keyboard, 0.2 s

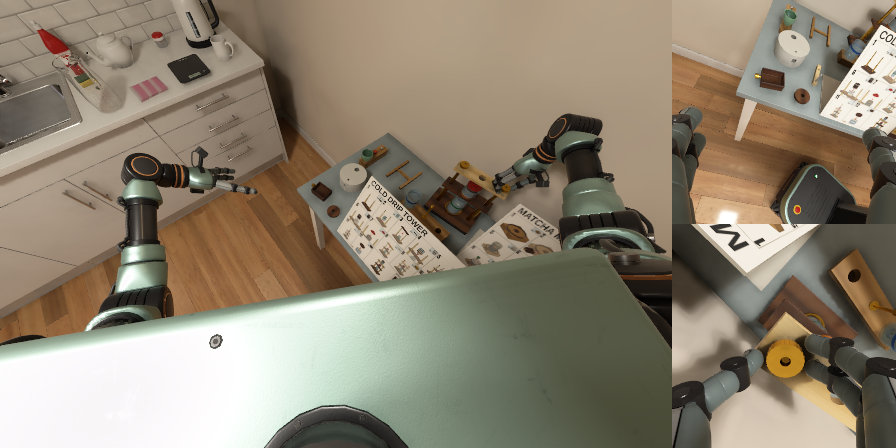R 574 629 434, 0 100 0, -100 0 0, 34, tips 0 -26 146, 12 25 146, -12 25 146. L -299 576 417, 65 67 37, 69 -31 -65, 126, tips 0 75 145, 12 -74 147, -12 -74 147. Base. Camera 890, 0 90 43, 100 0 0

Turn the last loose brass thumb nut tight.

R> r1 q24 x2 thumb 0 2 -1 index 0 -1 0 middle 0 -2 0
